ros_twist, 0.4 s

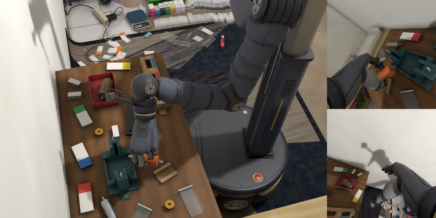R 542 6 403, 0 0 -100, 100 0 0, 96, tips 15 -12 123, 21 106 124, 4 106 125, -13 107 122, -28 104 102. L 415 437 95, -15 3 -99, -20 -98 0, 31, tips 15 -25 124, 24 -70 125, 6 -70 125, -10 -42 57, -22 -41 51. Camera 360 993 1029, 0 -62 -79, -100 1 -1

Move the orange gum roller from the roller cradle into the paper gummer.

right_twist: {linear: {x: 0.000, y: 0.000, z: 0.000}, angular: {x: 0.00, y: 0.00, z: 0.00}}
right_gripper: {position: 0.096}
right_thumb: {thumb_x: 0.000, thumb_y: 0.000, thumb_z: 0.000}
right_index: {index_x: 0.000, index_y: 0.000, index_z: 0.000}
right_middle: {middle_x: 0.000, middle_y: 0.000, middle_z: 0.000}
right_ring: {ring_x: 0.000, ring_y: 0.000, ring_z: 0.000}
right_little: {little_x: 0.000, little_y: 0.000, little_z: 0.000}
left_twist: {linear: {x: 0.117, y: -0.015, z: 0.053}, angular: {x: -0.01, y: 0.00, z: -1.59}}
left_gripper: {position: 0.016}
left_thumb: {thumb_x: 0.000, thumb_y: 0.000, thumb_z: 0.000}
left_index: {index_x: 0.000, index_y: 0.000, index_z: 0.000}
left_middle: {middle_x: 0.000, middle_y: 0.000, middle_z: 0.000}
left_ring: {ring_x: 0.000, ring_y: 0.000, ring_z: 0.000}
left_little: {little_x: 0.000, little_y: 0.000, little_z: 0.000}
